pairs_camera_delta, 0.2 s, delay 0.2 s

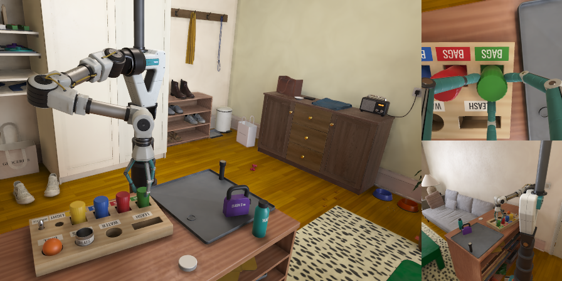R -273 203 1225, -8 93 35, 100 6 6, 46, tips 0 -28 199, 25 15 199, -27 15 199. Base. Camera 738, 8 -93 -35

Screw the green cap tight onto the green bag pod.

position x=+0 y=+3 z=+3 rotation rx=-3.1 ry=+38.3 rz=+14.3 grip=-16 thumb thumb_x=+0 thumb_y=+25 thumb_z=-8 index index_x=-30 index_y=-19 index_z=-12 middle middle_x=+33 middle_y=-19 middle_z=-12 | base forward=+0 left=+0 turn_left=+0.0
